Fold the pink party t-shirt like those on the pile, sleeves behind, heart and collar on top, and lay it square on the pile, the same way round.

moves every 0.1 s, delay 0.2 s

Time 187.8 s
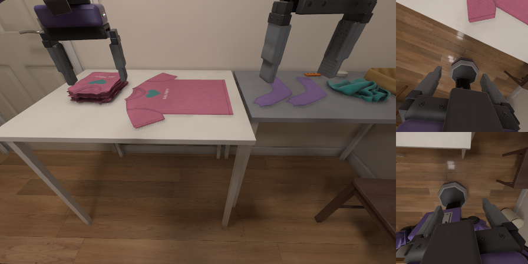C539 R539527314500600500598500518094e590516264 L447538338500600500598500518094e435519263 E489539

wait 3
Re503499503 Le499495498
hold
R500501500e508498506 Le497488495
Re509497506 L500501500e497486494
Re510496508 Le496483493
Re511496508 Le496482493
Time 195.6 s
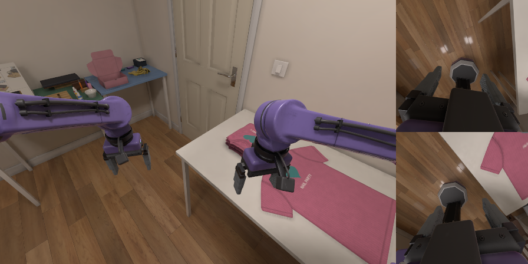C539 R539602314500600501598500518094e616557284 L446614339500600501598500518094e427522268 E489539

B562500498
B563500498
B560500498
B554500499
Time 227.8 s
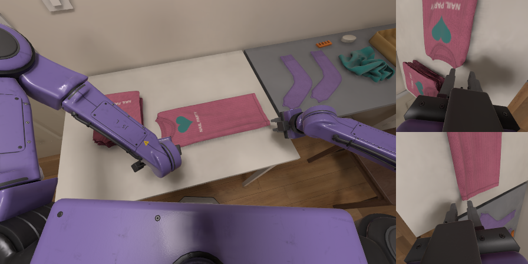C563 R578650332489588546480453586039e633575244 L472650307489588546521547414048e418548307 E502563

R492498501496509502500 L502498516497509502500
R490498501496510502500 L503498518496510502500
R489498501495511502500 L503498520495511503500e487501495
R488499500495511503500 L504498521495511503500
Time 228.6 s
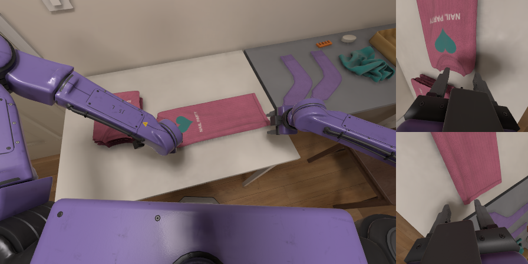C563 R572649332493592539500461592058e632576251 L475649318493592540500540408058e412547305 E502563

R483499501494516504500 L508498526494516503500
R482499500493516504500 L509499526493517504500
R481499500493517504500 L510499527493517504500e504508504
R480499500492517504500 L512500527493517504500
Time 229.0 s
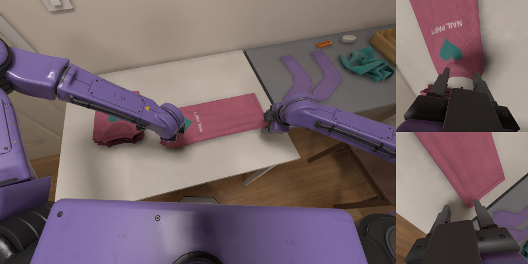C563 R567648333495594534518467593058e630578257 L477648326496594534483533407058e411548304 E502563

R479500500492518504500 L513499527493518504500
R478500500492518504500 L513500526492518504500
R477500500492518504500e487507523 L514499526492519504500
R477500500492519505500e485507523 L515500525492519505500
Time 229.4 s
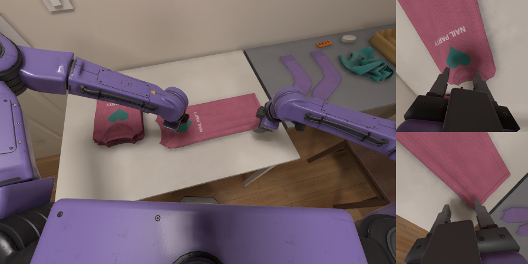C563 R560648333497596527537476590058e626579265 L481648335497596527463524410058e413550306 E502563

R475500499492519505500 L516500525492519504500
R474500500493519504500 L519500524493520503500
R472501500494519502500 L521501525494520502500
R470502500494519501500 L525502525495520501500e522520509
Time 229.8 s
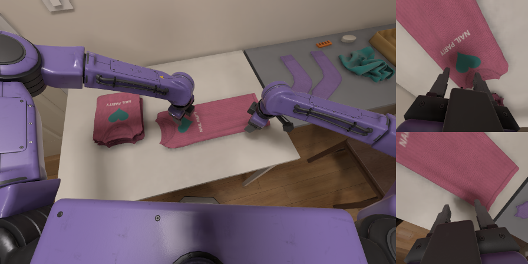C563 R553648333496598519556486582058e622581272 L486648343496598518444513418058e418553308 E502563

R467503499495519501500 L529503526496519501500e526522509
R465505499495519501500 L532505527496519500500
R464506499495519501500 L533506527496519500500
R463507499495519501500e471504526 L534507526495519500500
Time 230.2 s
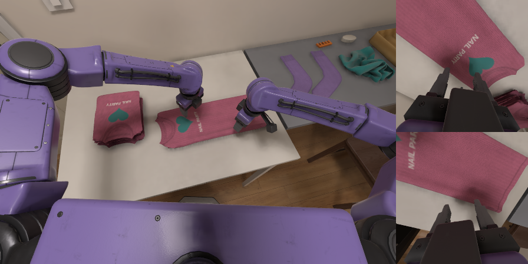C563 R543649333498599513573492568058e616581281 L494649351498599513427507432058e425559311 E502563

R464507499495519500500e470506524 L534508525496519500500
R467508499495519500500 L532508522496519500500
R471509499496519501500 L529509520496519500500
R476509499496518501500 L524509516496518500500
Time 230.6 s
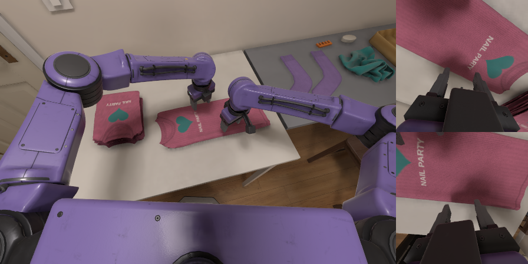C563 R533651333500600508584496554058e606582290 L504651359499600508416504446058e437567313 E502563

R480509499496518501500 L519509512496518500500
R486509499496516501500 L513509508497516500500
R491509499497513500500 L508510504498514500500
R495509499498509500500 L504510502499509500500
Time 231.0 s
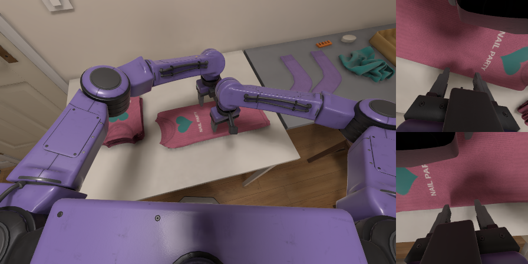C563 R524654333500600502594499533058e598584295 L512654364500600502406501467058e450575312 E502563

R498510499e497507500 L502511501
R500511499 L501511501
R500512500 L500511500
R500512500 L500512500
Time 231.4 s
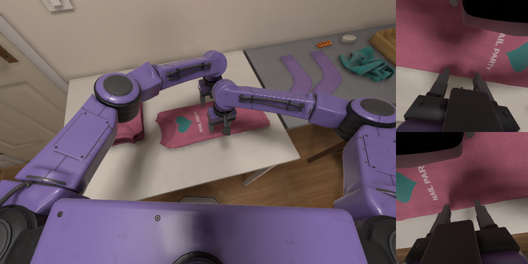C563 R522658332500600500597500523058e596584297 L514658365500600500403500477058e455578311 E502563

R500512500 L499511500
R500512500 L500512500
R500511500 L500511500
R500511500 L500511500
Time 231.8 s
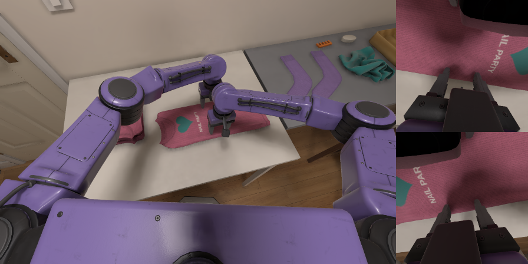C563 R522661332500600500597500523058e595587297 L514661365500600500403500477058e456581310 E502563

R500510500 L500510500
R500509500 L500509500
R500507500e500507498 L500508500
R500505499
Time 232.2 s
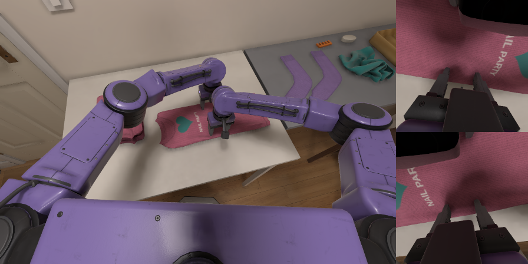C563 R522665333500600500597500523058e595588297 L514665365500600500403500477058e457583309 E502563

R500504499 L500503500
hold
L500503500
hold
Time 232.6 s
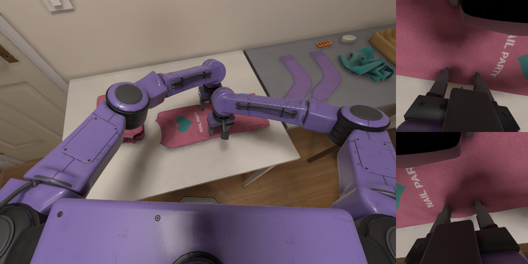C563 R522666333500600500597500523057e594590297 L514666366500600500403500477058e458584309 E502563

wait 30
R500503500500500500493 L500502500499500500493
hold
R500502500500500500493 L500502500500500500493
hold
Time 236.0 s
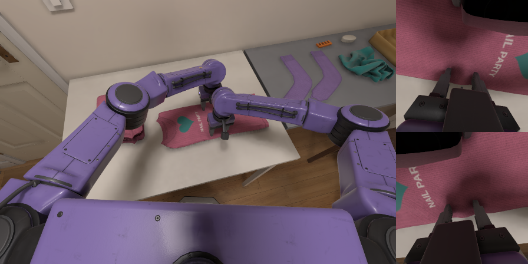C563 R522666333500600500597500523051e595590296 L514666366500600500403500477051e458584309 E502563

R501502500500500500493 L500502500500500500493
hold
R501502500500500500493 L500502500500500500493
hold
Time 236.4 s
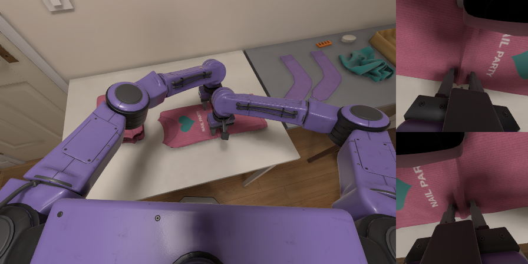C563 R522666333500600500597500523037e595590296 L514666366500600500403500477037e458584309 E502563

R500502501499500500493 L500502500500500500493
hold
R501503501500500500493 L500503501499500500493
hold
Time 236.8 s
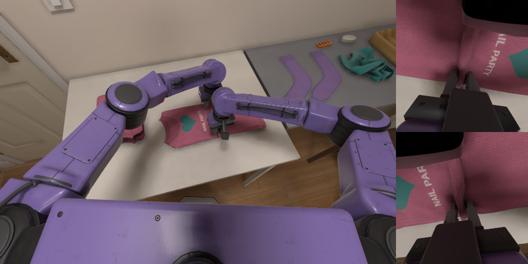C563 R522666333500600500597500523025e595590296 L514666366500600501403500477024e458584309 E502563

R501503500500500499493 L499503501500500500493
hold
R501503500499500499495 L499503500500500500495
hold
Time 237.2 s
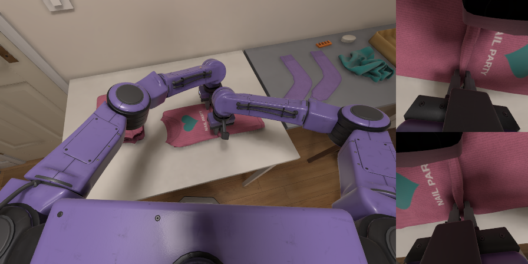C563 R522666333500600500597500523013e595590297 L514666366500600500403500477013e459584309 E502563

R501503500500500500496 L500503500
hold
R500503500500500500496 L500503500500500500496
hold
hold
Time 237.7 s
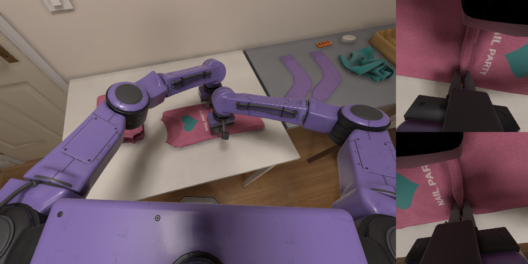C563 R522666333500600500597500523010e595589297 L514666366500600500403500477010e458584309 E502563

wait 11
R501501500 L500501501
R501499500 L500498500
R501495500 L500494500
R500490500 L499490500500500500497
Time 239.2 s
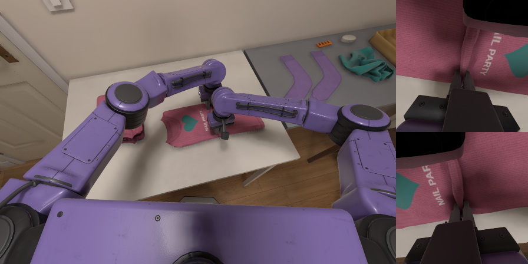C563 R522665333500600500597500523009e595589297 L514666366500600500403500477009e458583309 E502563

R500485500 L499485500500500500497e494493504
R500481500500500500497 L500480500500500500497e494492504
R500477500 L500477500
R500475500e503489501 L500474500
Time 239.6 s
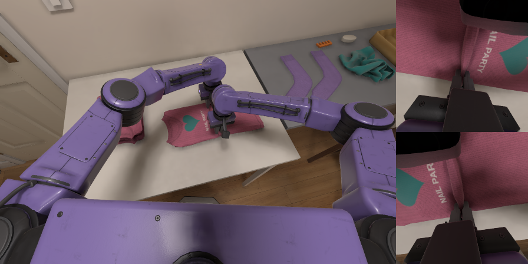C563 R522663332500600500597500523008e595588296 L514663365500600500403500477008e456581310 E502563

R500472500e503488501 L500472500
R500470500e503487501 L500469500
R500468500e504484501 L500468500
R500466500e502482502 L500467500
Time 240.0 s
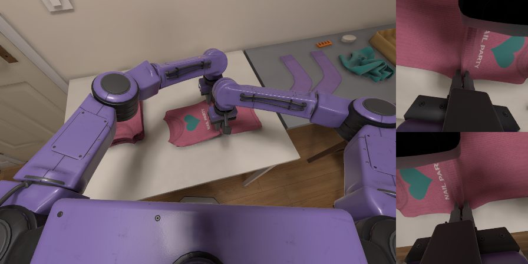C563 R522654332500600500597500523008e596584297 L514654365500600501403500477008e454578311 E502563

R500465500e503483501 L500465499
R500464500 L500464500
R500464500 L499463500
R500464500 L500463500
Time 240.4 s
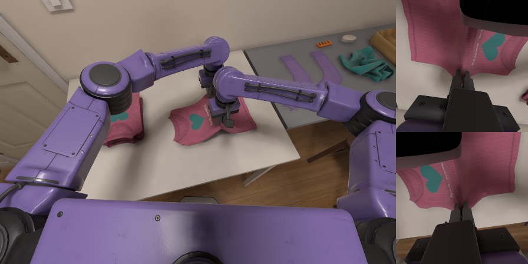C563 R522643332500600500597500524008e597579297 L514643365500600501403500477008e452572312 E502563

R500463499e500480501 L500463499
R499463499 L500463499
R500464499 L500464500
R500465500 L500465500e500488499
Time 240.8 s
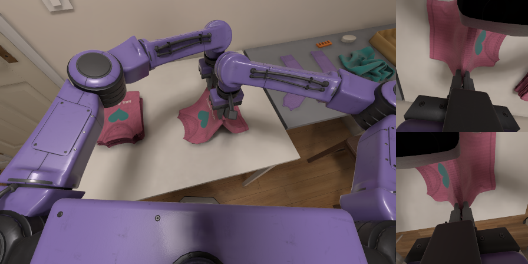C563 R522632332500600500597500523008e598572297 L514631365500600501403500477008e450565312 E502563

R500466500 L500466500e500487498
R500467500 L500467500e501488498
R499469500 L499469500
R500471500 L500471499
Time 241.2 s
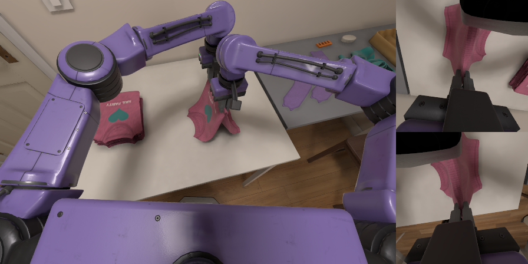C563 R522620332500600500597500523008e598566297 L514620365500600501403500477008e450560311 E502563

R500473500 L500474499
R500476500e499489499 L500476500
R500479500 L500480500
R500483500 L500483500
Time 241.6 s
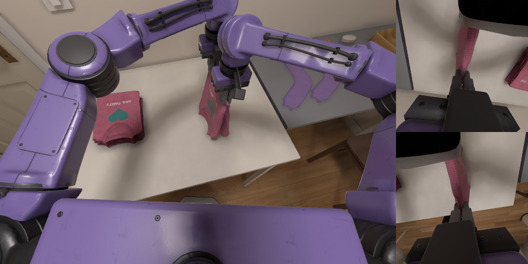C563 R522612332500600500597500523008e598560296 L514611365500600500403500477008e450556311 E502563

R500487500 L500487500
R500490500 L500490500
L500494499
hold
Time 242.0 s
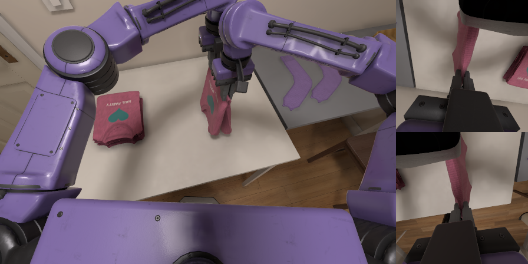C563 R522605332500600500597500523008e598557296 L514605365500600500403500477008e451553310 E502563

hold
hold
hold
hold
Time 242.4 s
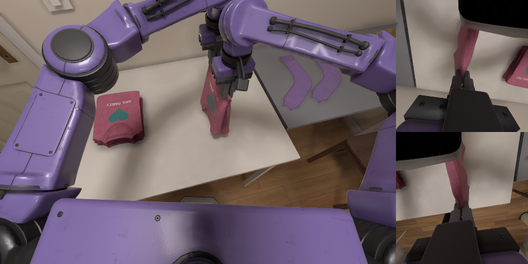C563 R522604332500600500597500523008e597556296 L514604365500600500403500477008e451552310 E502563

hold
hold
hold
hold
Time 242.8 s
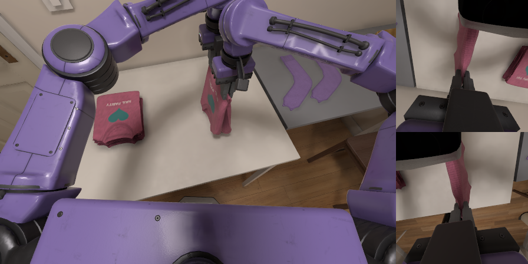C563 R522604332500600500597500523008e597556296 L514604365500600500403500477008e451552310 E502563

hold
hold
hold
hold
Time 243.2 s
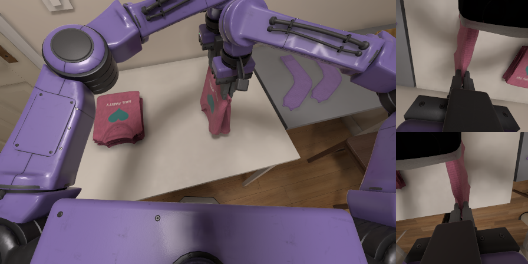C563 R522604332500600500597500523008e597556296 L514604365500600500403500477008e451552310 E502563

hold
hold
hold
hold
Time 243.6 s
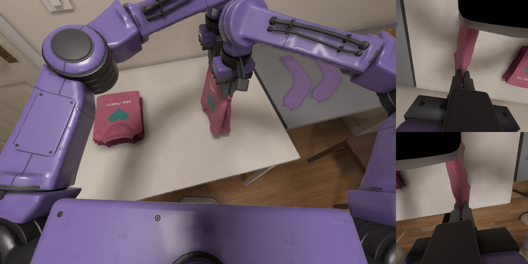C563 R522604332500600500597500523008e597556296 L514604365500600500403500477008e451552310 E502563

hold
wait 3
R499500498500499500500 L498499498500499500500
R498499496500498501500 L496499496500498501500
R497499493500497501500 L493499492499496501500
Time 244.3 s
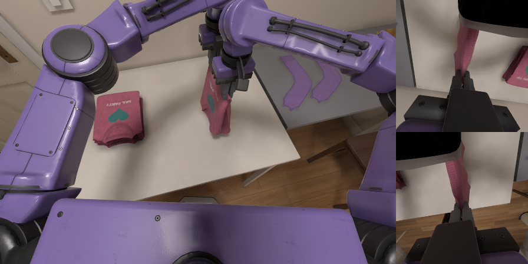C563 R522604332500600500597500523008e597556296 L514604365500600500403500477008e451552310 E502563

R496499490499495501500 L491499489499495502500
R495500487499494502500 L487500485499493502500
R494499485499492502500 L485500482499492502500
R493500482499491503500e504506499 L482500479499491502500e473491499
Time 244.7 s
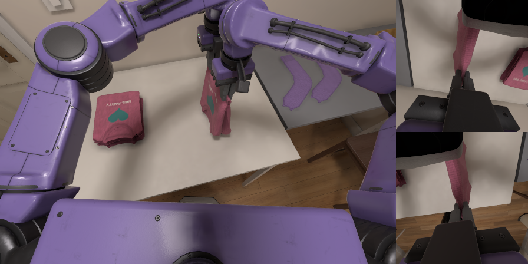C563 R521604331499600500596501526008e598556296 L512604363499600500404499473008e448551310 E502563

R492499481499489503500e503507499 L481499476499490503500e473490498
R492499478499488503500e504507499 L479499473498488503500
R491499477498487503500e502506500 L477499471498487504500
R490499476498487503500 L476499468497486504500
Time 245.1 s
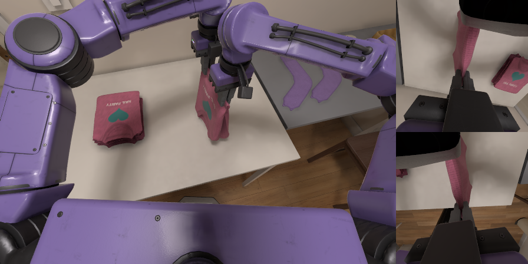C563 R519604326496600499593504535008e599557295 L507604357497600499407497464008e440548310 E502563

R489500475498486503500 L474499466497486504500
R488500474498485504497 L473499464497485504500
R488500473497484504500 L472499463497484504500
R488499472497484504500e496507503 L472499461497484504500
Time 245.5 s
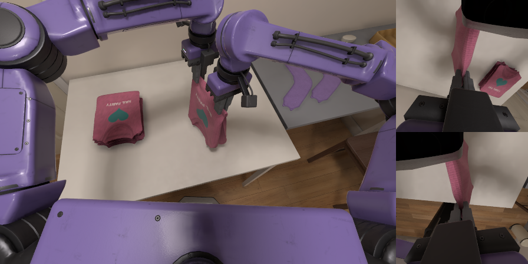C563 R516604318493600496587508549008e599559295 L500604348493600497413493451008e431543307 E502563

R487499472497484504500 L472499460496484504500
R486499472496483503500 L472500459496483504500e471488485
R486500473496483503500 L471500459496483504500
R485499473496483503500 L471500458496483504500
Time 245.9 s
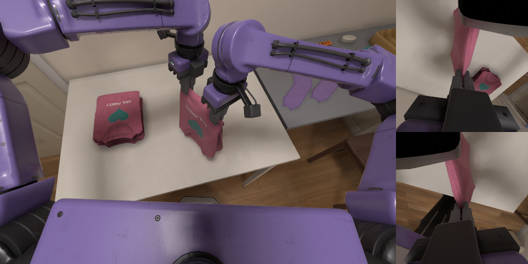C563 R512604309490599492577513563008e599561296 L491604336490599493423488437008e421537303 E502563

R485499474496483503500 L472499458495483503500
R485499474496483503500e489506507 L473499458495483503497
R486499474496484503500e488508507 L475498459495483503500
R486499475496484503500e486507507 L475499460496484503500
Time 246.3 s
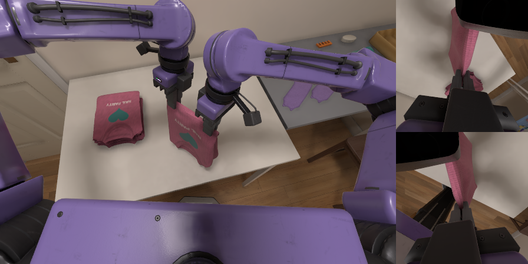C563 R507604301489598486563518575008e596562298 L481604322489599487437483425008e412533297 E502563

R486499477496485502500e484507508 L476499461496485503500
R486500478496485502500 L477499463495485502500
R486500479496486502500 L479499464495486502500
R486500480497487502500 L481500467496487502500
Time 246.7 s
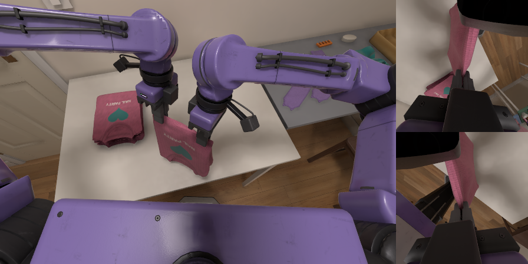C563 R503603293489597480548523585008e591563300 L473603310489598481452478415008e403530290 E502563

R487499482497488502500 L482499469496488502500e478502481
R488499484497489501500 L484499472497489501500
R490499485497490501500 L486499474497490501500
R491500487497491501500 L488499478497491501500
